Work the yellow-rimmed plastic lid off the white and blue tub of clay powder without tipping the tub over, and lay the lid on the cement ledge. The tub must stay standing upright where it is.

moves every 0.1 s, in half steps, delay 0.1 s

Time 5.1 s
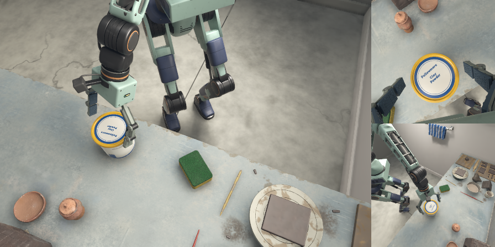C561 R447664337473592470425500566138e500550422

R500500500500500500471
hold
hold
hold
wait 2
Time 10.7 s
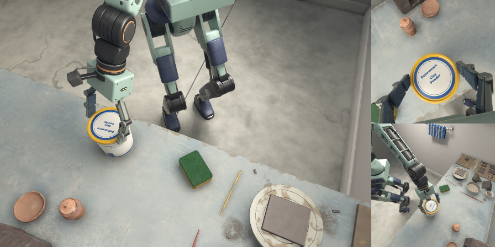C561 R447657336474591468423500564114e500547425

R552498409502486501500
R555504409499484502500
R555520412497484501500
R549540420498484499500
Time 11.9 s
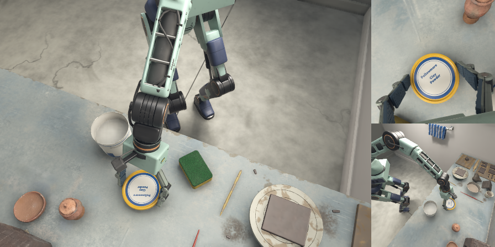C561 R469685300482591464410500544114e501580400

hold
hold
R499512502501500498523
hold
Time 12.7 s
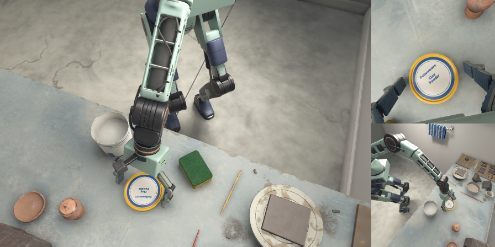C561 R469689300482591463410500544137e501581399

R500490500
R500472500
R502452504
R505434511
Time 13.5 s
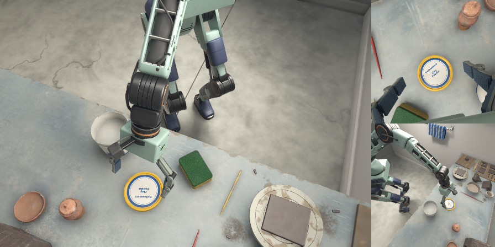C561 R470672303482591463410500544137e502569406

R505472511
R502490504
hold
hold
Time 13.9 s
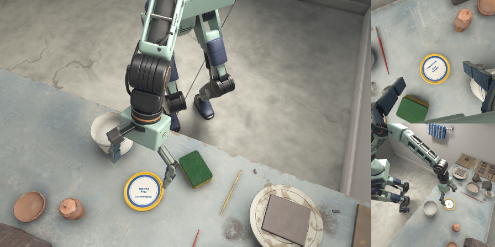C561 R472663306482591463410500544137e504563410

hold
hold
hold
hold
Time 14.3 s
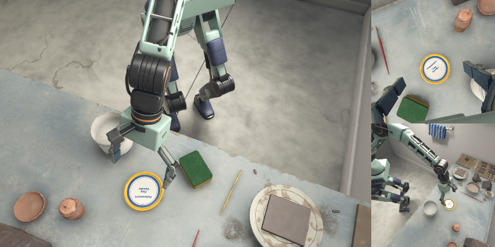C561 R472663306482591463410500544137e504564409

hold
hold
hold
hold
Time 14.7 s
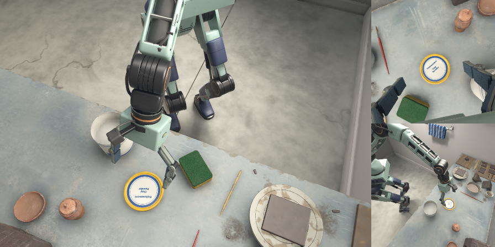C561 R472663306482591463410500544137e504564409

done
